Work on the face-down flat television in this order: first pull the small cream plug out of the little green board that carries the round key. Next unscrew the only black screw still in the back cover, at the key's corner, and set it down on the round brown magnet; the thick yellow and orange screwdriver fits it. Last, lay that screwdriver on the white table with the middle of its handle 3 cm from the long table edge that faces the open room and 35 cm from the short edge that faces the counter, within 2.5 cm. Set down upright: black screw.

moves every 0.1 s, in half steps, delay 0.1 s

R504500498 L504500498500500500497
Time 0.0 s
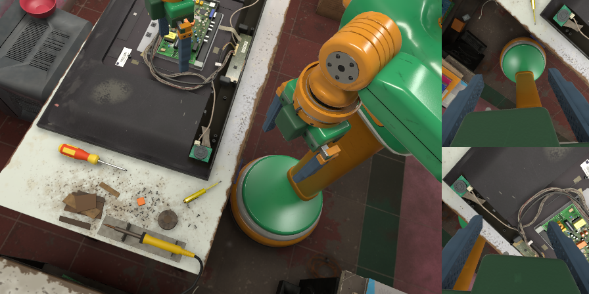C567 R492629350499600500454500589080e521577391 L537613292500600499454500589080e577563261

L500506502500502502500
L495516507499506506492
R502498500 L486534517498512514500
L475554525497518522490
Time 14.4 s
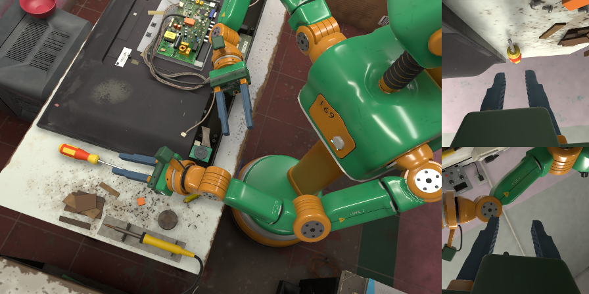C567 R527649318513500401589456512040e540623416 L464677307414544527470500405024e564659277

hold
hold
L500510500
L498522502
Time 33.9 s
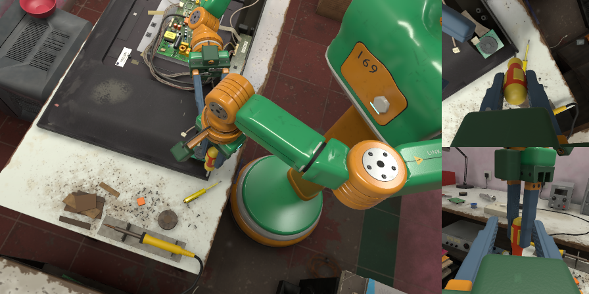C567 R514640320513501401401500487042e533610409 L514656304498600500585501447025e558593277

L504516498500382496500
L504516498500380496500
L504514498502384496500
L504510498502404496500
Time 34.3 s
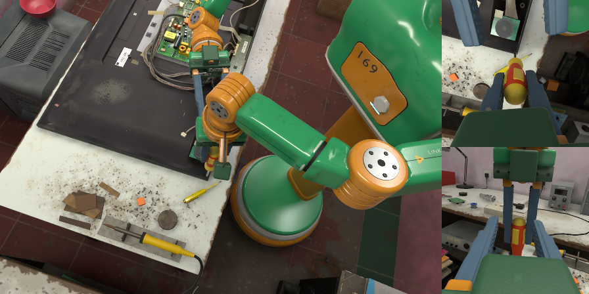C567 R514640321513500401401500487042e533610409 L514656304498600500596502528025e558593277

L502504498502430496500
L504494498500460496500
L506484499500488498500
L506484501500520500500
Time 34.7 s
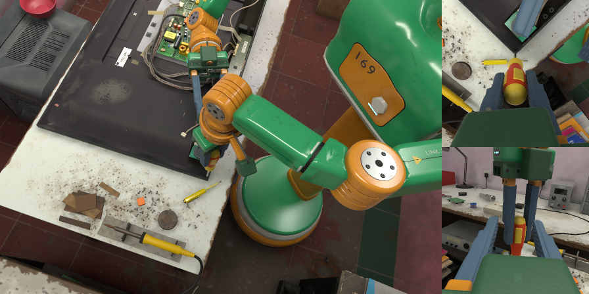C567 R513641320513501401401500487042e533610410 L514654304500600500583500555025e558592277

L506492501500548500500
L504498498500580502500
L502500498500604502500
L502500498500614502500
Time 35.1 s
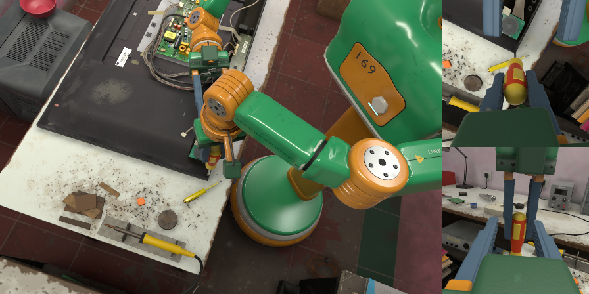C567 R514641320513501401401500487042e533609410 L514653304500600500600500508025e558591278

L504500500500618502500
L504500500500618502500
L504500498500618502500
L504500498500618502500
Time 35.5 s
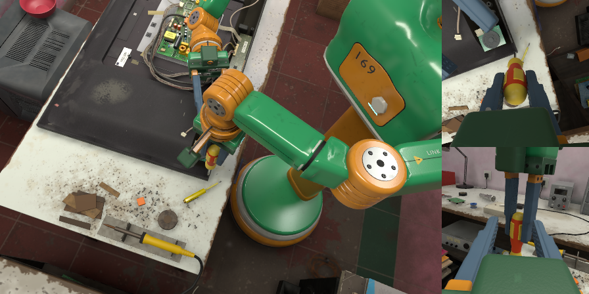C567 R514641320513501401401500487042e533609410 L514653304500600500572500431025e558592278

L504500498500618502500
L502500498500618502500
L502498498500618502500
L504498500500618502500
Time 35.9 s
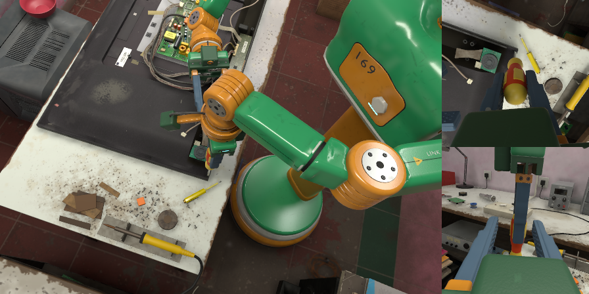C567 R514641320513501401401500487042e533609410 L514653304500600500496500400025e558592277

L504500500500618502500
L504500498500618500500
L504500498500618500500
L504500500500616500500
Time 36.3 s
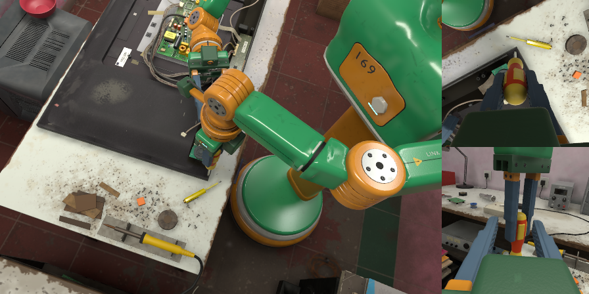C567 R514641320513501401401500487042e533609410 L514653304500600500422500437025e558593278

L504500498500618502500
L504500498500620502500
L504500498500618502500
L504500500500618500500
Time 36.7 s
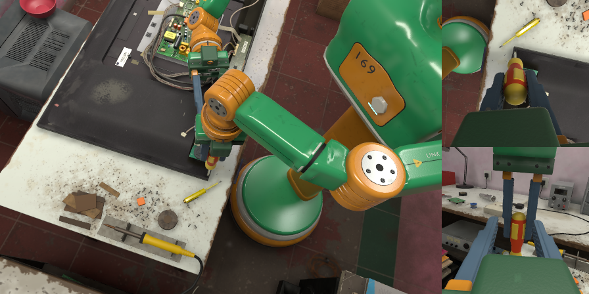C567 R514641320513501401401500487042e533609410 L514653304499600500401499517025e558593277

L502500500500618500500
L502498498500618500500
L504498498500620502500
L504500498500620502500
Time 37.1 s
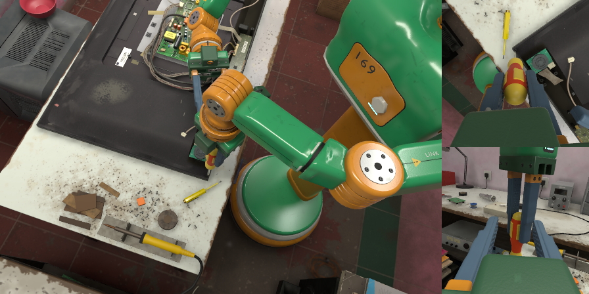C567 R514641320513501401401500487042e533609410 L514653304500600500457500590025e558593277

L504500498500614502500
L504498498500596502500
L504496498500570502500
L504498500498538500500
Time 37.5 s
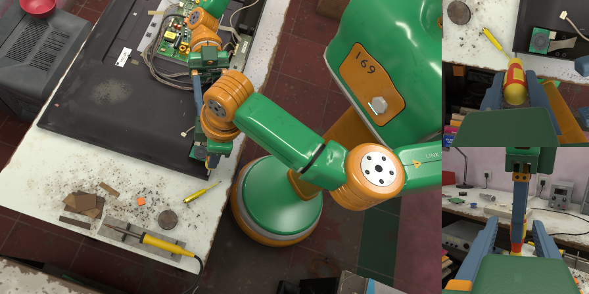C567 R514641320513501401401500487042e533609410 L514653304500600501513499599025e558593277

L504498500
hold
hold
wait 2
L504500498
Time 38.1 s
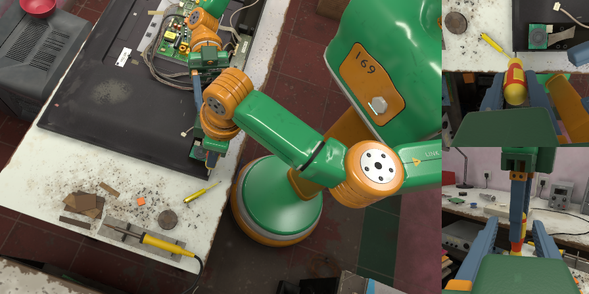C567 R514641320513501401401500487042e533609410 L514653304500600500519500598025e558593278

L506500499
hold
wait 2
L500506500
L498512500
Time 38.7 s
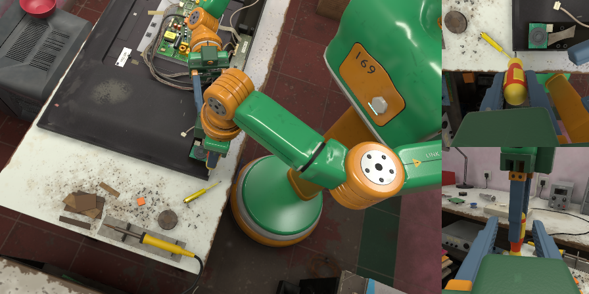C567 R514641320513501401401500487042e533609410 L514654304500600500519500598025e558593278

L500516500502500502500
L502514500502496502500
L504508498500476500500
L502508498500452500500
